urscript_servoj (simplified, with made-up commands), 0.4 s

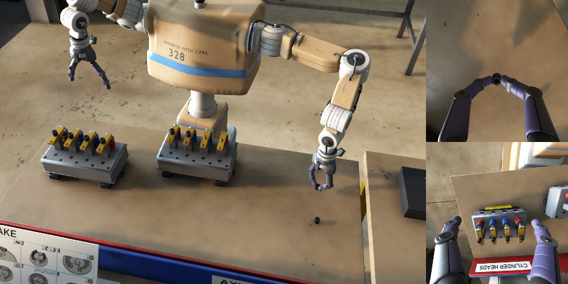R joints 143 43 -116 118 -83 37 69, 324 -304 299, 0 0 -100, 0 100 0, 126, tips 0 -74 146, 0 74 147. L joints 101 80 -121 95 -69 0 -21, 293 545 41, 0 0 -100, 57 82 0, 10, tips 0 13 146, 0 -14 146. Torso joints 506. Base. Camera 1322 510 1142, -69 -24 -68, -34 94 1
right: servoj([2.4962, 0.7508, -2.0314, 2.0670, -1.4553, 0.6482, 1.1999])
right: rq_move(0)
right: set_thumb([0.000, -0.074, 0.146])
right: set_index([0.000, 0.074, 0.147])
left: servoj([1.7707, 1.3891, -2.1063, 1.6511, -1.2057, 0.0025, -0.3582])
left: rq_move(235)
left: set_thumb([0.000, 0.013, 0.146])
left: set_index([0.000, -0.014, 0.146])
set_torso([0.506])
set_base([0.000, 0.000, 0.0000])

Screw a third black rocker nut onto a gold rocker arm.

left: servoj([1.8260, 1.3360, -1.9944, 1.9161, -1.3676, -0.0128, 0.2256])
left: rq_move(255)
left: set_thumb([0.000, -0.001, 0.139])
left: set_index([0.000, 0.008, 0.136])
set_base([0.000, 0.000, 0.0002])
